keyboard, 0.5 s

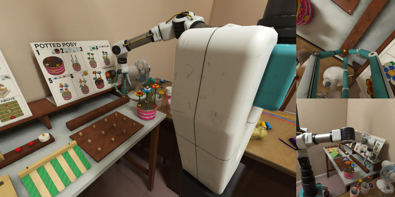R -154 391 843, 0 100 0, -84 0 54, 22, tips 0 -18 199, 15 9 200, -15 8 199. Base. Camera 459, 2 45 89, 100 -4 0

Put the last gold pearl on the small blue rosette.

> d2 f19 s1
